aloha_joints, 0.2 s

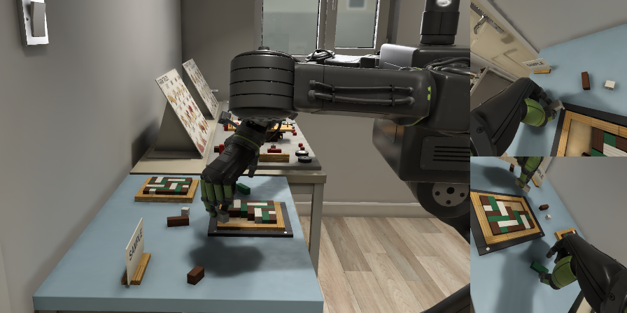R joints 90 64 -105 126 62 -45 32, 413 -172 51, -1 -1 -100, 76 65 -1, 20, tips 15 22 124, 15 71 125, 6 44 74, -10 40 66, -21 39 59. L joints 96 20 -108 112 -114 101 -40, 438 91 62, -1 0 -100, -68 -73 1, 3, tips 15 -34 124, 16 -60 125, 7 -45 63, -10 -42 56, -22 -42 51. Torso joints 320. Base. Camera 318 911 419, 10 -95 -28, -99 -11 1
[1.678, 0.341, -1.886, 1.956, -1.991, 1.767, -0.694, 0.03, 0.015, -0.034, 0.124, 0.016, -0.060, 0.125, 0.007, -0.045, 0.063, -0.010, -0.042, 0.056, -0.022, -0.042, 0.051, 1.574, 1.114, -1.836, 2.201, 1.085, -0.787, 0.556, 0.21, 0.015, 0.022, 0.124, 0.015, 0.071, 0.125, 0.006, 0.044, 0.074, -0.010, 0.040, 0.066, -0.021, 0.039, 0.059, 0.320, 0.000, 0.000, 0.000]

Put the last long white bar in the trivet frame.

[1.713, 0.190, -1.924, 1.806, -1.760, 1.818, -0.410, 0.00, 0.017, -0.046, 0.121, 0.018, -0.049, 0.121, 0.007, -0.045, 0.062, -0.010, -0.042, 0.056, -0.022, -0.042, 0.051, 1.540, 1.128, -1.846, 2.203, 1.014, -0.771, 0.603, 0.21, 0.015, 0.022, 0.124, 0.015, 0.071, 0.125, 0.006, 0.044, 0.074, -0.010, 0.040, 0.066, -0.021, 0.039, 0.059, 0.321, 0.000, 0.000, 0.000]
